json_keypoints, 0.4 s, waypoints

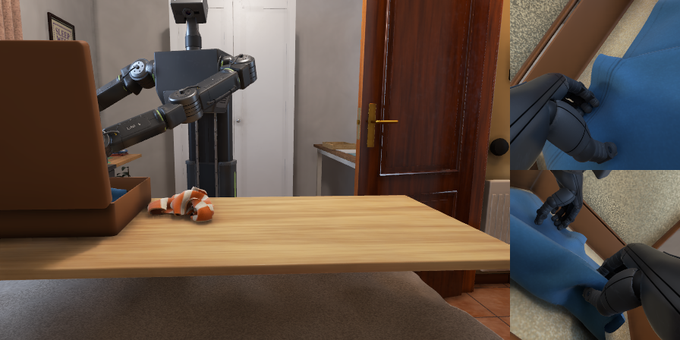R 517 -266 853, 34 13 -93, 87 34 36, 3, tips 16 38 101, 15 55 106, 3 52 105, -11 49 102, -24 50 92. L 606 -108 827, -5 0 -100, -100 1 5, 50, tips 12 -8 104, 18 -71 105, 3 -71 105, -10 -71 102, -23 -72 92. Base. Camera 1378 597 1090, -96 -25 -15, -25 97 0
{"right": {"points": [476.4, -281.6, 964.7, 507.0, -269.7, 848.8, 526.8, -261.8, 857.0], "thumb": [15.5, 38.0, 101.3], "index": [15.3, 55.3, 105.8], "middle": [2.7, 51.5, 105.2], "ring": [-11.0, 49.1, 102.4], "little": [-23.7, 50.1, 91.6]}, "left": {"points": [611.8, -108.1, 946.6, 571.4, -107.4, 828.3, 641.2, -108.4, 825.1], "thumb": [12.1, -8.3, 104.0], "index": [17.6, -70.7, 105.1], "middle": [3.5, -70.7, 104.8], "ring": [-10.5, -70.8, 101.6], "little": [-23.3, -72.4, 92.1]}, "base": [0.0, 0.0, 0.000]}

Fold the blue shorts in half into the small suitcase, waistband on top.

{"right": {"points": [478.7, -280.4, 969.0, 494.5, -274.1, 847.7, 537.1, -257.2, 863.9], "thumb": [12.1, 16.8, 104.5], "index": [18.2, 58.2, 105.8], "middle": [3.6, 58.5, 105.4], "ring": [-10.0, 57.8, 102.1], "little": [-22.7, 60.0, 91.6]}, "left": {"points": [612.2, -107.2, 943.9, 570.5, -106.6, 826.0, 641.4, -107.4, 822.2], "thumb": [13.1, -9.3, 105.1], "index": [17.6, -71.7, 105.2], "middle": [3.3, -73.5, 105.3], "little": [-23.2, -71.7, 92.1]}, "base": [0.0, -0.1, 0.000]}
